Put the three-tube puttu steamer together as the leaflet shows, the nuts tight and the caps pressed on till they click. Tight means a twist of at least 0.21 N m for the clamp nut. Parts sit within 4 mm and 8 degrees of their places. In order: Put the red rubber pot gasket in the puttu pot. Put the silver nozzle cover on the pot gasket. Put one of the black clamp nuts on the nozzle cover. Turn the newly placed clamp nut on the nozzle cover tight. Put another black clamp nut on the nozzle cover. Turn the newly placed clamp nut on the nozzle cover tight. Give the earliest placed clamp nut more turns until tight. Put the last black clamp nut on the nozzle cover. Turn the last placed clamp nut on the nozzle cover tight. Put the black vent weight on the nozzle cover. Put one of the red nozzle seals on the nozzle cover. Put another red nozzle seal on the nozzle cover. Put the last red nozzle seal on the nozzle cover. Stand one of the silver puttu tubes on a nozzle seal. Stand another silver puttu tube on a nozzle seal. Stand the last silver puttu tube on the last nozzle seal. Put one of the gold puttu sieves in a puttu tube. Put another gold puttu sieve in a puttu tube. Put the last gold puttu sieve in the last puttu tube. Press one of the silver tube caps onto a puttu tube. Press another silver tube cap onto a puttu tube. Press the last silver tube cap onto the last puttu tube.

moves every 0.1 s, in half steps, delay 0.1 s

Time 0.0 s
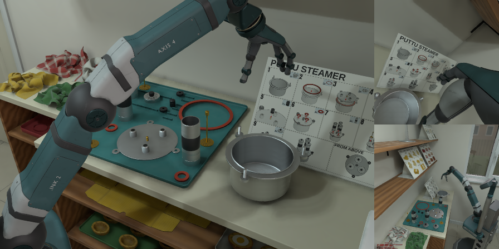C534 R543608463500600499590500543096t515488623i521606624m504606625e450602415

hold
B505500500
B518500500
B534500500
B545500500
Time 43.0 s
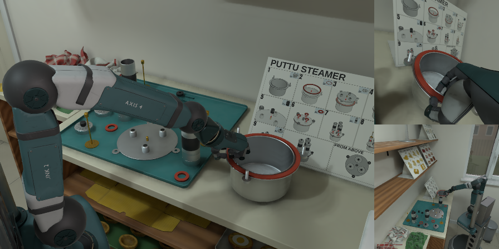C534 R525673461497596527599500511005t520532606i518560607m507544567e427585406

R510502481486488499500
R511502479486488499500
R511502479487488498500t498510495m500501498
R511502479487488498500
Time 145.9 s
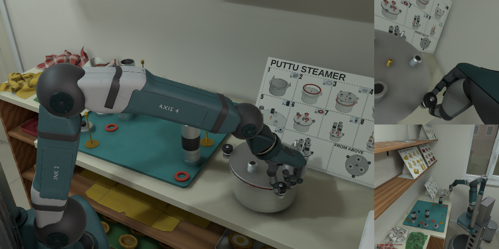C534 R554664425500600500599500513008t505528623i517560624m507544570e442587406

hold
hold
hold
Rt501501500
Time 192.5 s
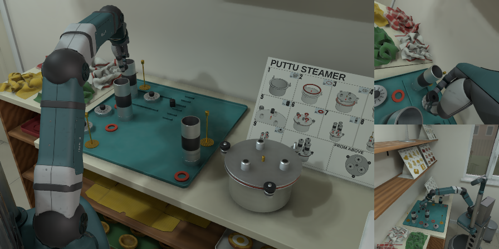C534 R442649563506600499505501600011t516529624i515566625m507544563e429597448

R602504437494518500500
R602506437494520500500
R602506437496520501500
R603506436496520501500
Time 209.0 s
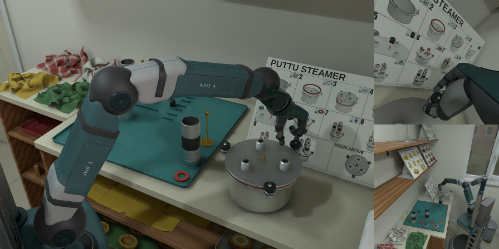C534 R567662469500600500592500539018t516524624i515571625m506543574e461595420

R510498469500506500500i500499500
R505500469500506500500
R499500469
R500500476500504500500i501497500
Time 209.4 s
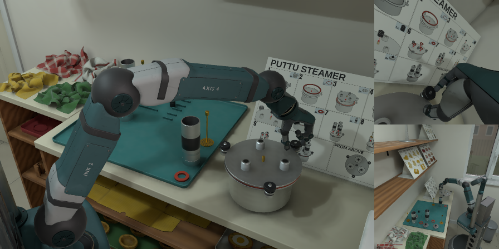C534 R569662463500600500593500536020t515523624i515572625m506543574e462595419

R530500498i500497500
R560502519i500499500
R541504522
R502502517500496500500i500501500
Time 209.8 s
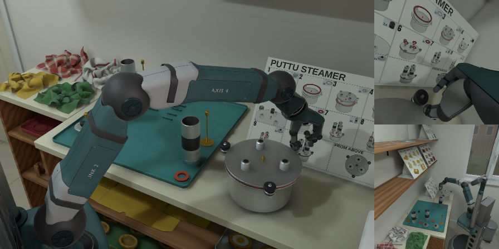C534 R577663464499600500594500534019t515523624i515570625m506543574e467598420

R478496517
R481500524500496500500
R488500529500494500500t504501501
R492500531t507503501
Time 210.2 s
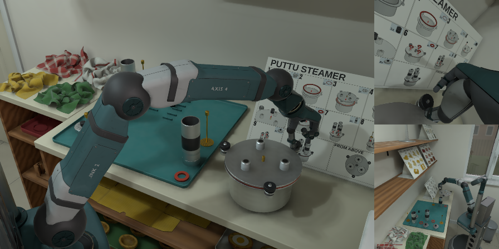C534 R573662467499600500593501537023t510519624i515571625m506543574e467598421

R501500531500496500500t508507500
R503502524t507509499
R473500503502498499500t504510499
R443498481t501508499
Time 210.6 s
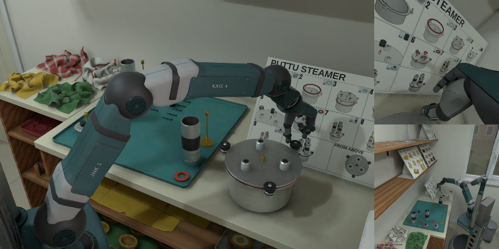C534 R573662473499600500592501540023t518519625i515571625m506543574e468599423

R458496476t498501500
R498500483498502501500t497498500
R521504484500504503500t497497500
R520500477500506500500
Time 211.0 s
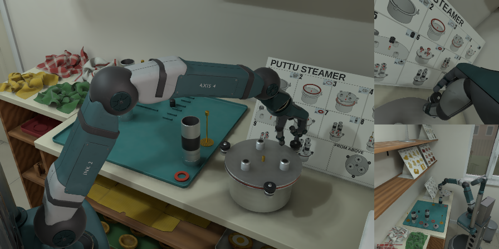C534 R567662469500600500592500539018t517524624i516571626m506543574e461595420

R512498471500506500500i499499500
R508500469500506500500t499499500
R498500470
R495498473500504500500
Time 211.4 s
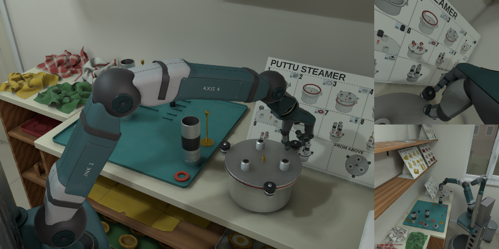C534 R569662463500600500594500535019t515523624i515572626m506543574e462596419

R512500489
R529502506
R526502509
hold
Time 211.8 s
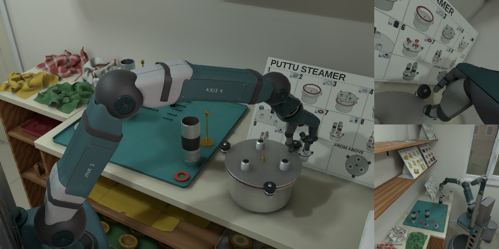C534 R573662462500600500594500534019t515523624i515571626m506543574e464596418

hold
R500500500
R504502502
R518502508
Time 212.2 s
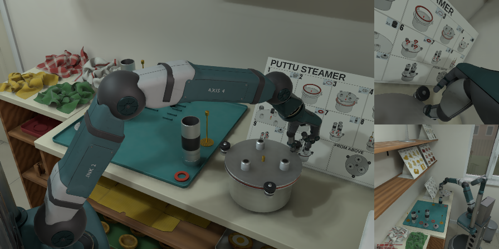C534 R573662462500600500594500534019t515523624i515571626m506543574e465597419

R529502515
R516504515500498500500
R491500514500496500500
R478498517
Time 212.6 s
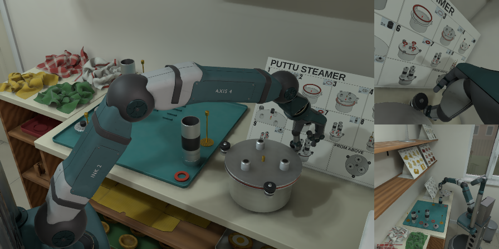C534 R576663465500600500594500535020t513522624i515571626m506543574e469599420

R480500523500496500500
R488500529500494500500t504502500
R494500532t506504500
R501500531500496500500t508507500
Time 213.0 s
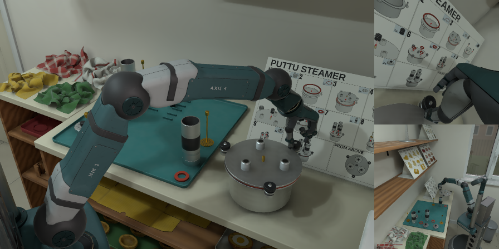C534 R573663469500600500592500538026t511517625i515571626m506543574e467598421

R503500524t507509500
R473500503502498499500t504510499
R443500481t501508499
R458496476t498500500
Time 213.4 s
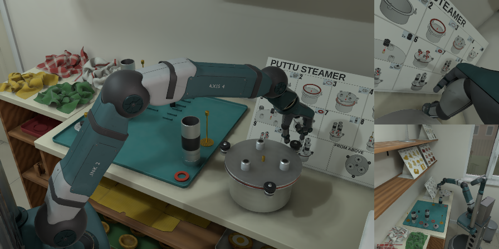C534 R569663472500600500592500540017t519525624i515571626m506543574e466598422

R498498483498502501500t497497500
R522504483500504503500
R521500476500506500500t498498500
R510498469500506500500
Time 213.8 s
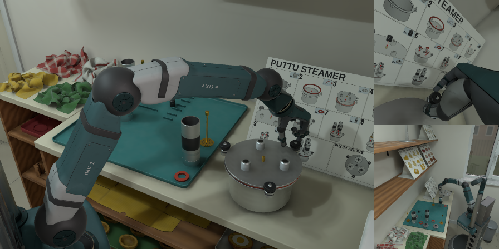C534 R568663469500600500592500539019t516524624i515572626m506543574e462596420

R506500471500506500500
R498500470
R497500473500504500500i501497499
R512500489
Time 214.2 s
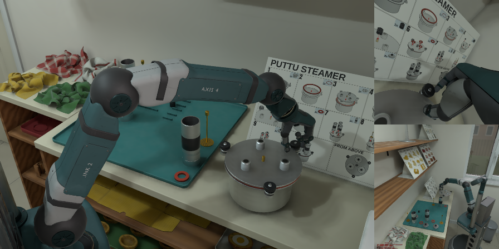C534 R569663462500600500594500535019t515523624i515572626m506543574e462595418

R529502506i500499500
R526502509i500501500
hold
hold
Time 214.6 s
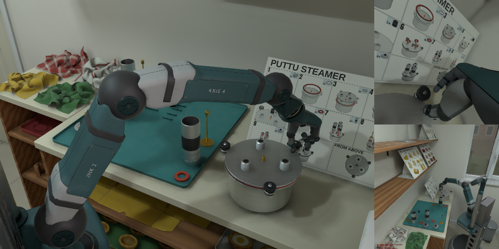C534 R573663462500600500594500534019t515523624i516571625m506543574e465597419

hold
R518500508
R529498515
R515500517500498500500
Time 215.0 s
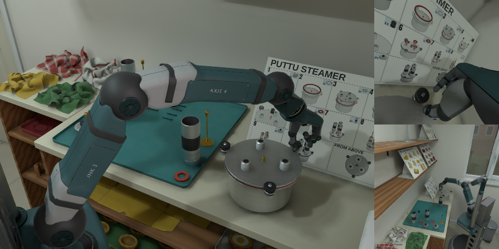C534 R574663463500600500594500534019t515523624i516571625m506543574e466598419

R489500515500496500500
R478498517500496500500
R483498523500496500500t503501500
R487500527500496500500
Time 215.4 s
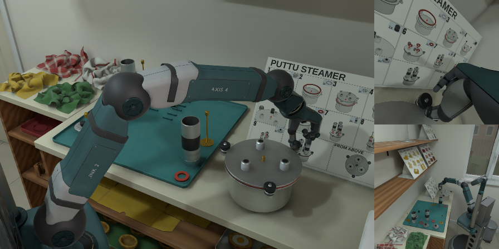C534 R574663466500600500593500537021t511521624i516571625m506543574e467598420

R492500531500494500500t506504500
R501500531t507506499
R503500524500496500500t506508499
R473500503t503508499
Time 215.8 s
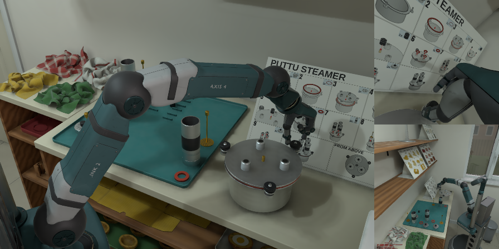C534 R572663472500600500592501540024t515518625i516571625m506543574e467599422

R443500481
R458496476502502499500t498500500
R498498483500504500500t497498500
R521502484
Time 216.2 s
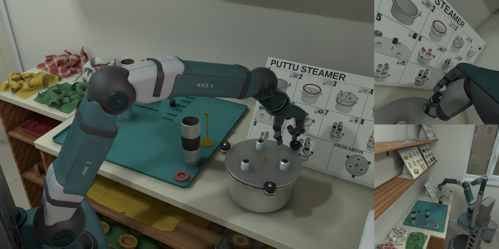C534 R565662469501600500592499540017t517525624i516571625m506543574e461595420

R520502477500506500500i499500500
R513500470500506500500
R508500466500506500500i499498500
R499500469500506500500
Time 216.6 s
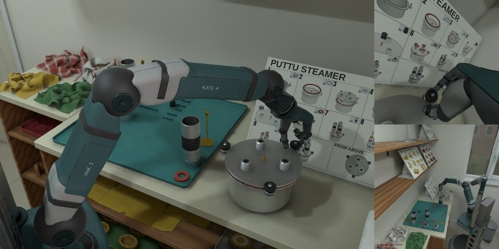C534 R569662466500600500593500537020t516523624i515574625m506543574e462596419

R499500474i500496500
R530500498
R558502518
R541504522i500501500
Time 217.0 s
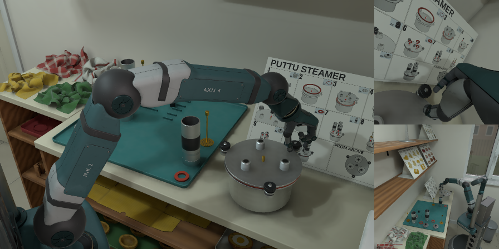C534 R571662462501600500594499535019t515523624i515570625m506543574e463596418

R502502517500498500500i500501500
R479496518500496500500
R480500523500494500500t502501501
R487500527500494500500t504502501
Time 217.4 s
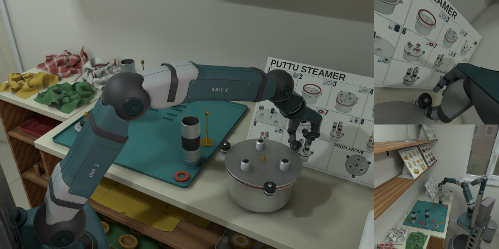C534 R574663466500600500593500536021t512521624i515571625m506543574e467599420

R492500531t506504501
R501500531502496499500t507506500
R501502526500496500500t506508499
R473500503t503509499
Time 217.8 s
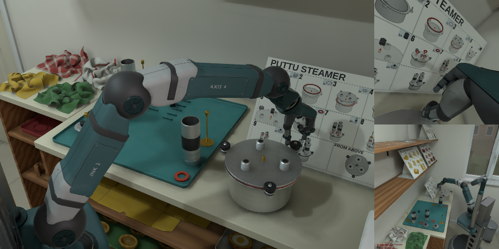C534 R573663472500600500592500540024t516518625i515571625m506543574e467599422

R443500481t501506499
R458496476t498500500
R497498481500502500500t497498500
R522502483500504500500t497497500
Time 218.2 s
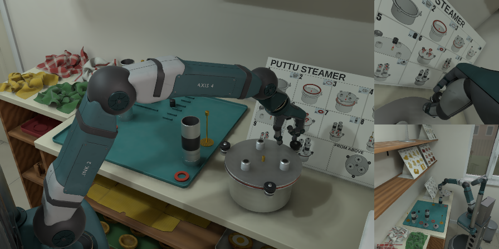C534 R565662469500600500592500540017t517525624i515571626m506543574e461595420

R520500477500506500500
R512498471500506500500
R508500466500506500500
R499500469500506500500i499496499
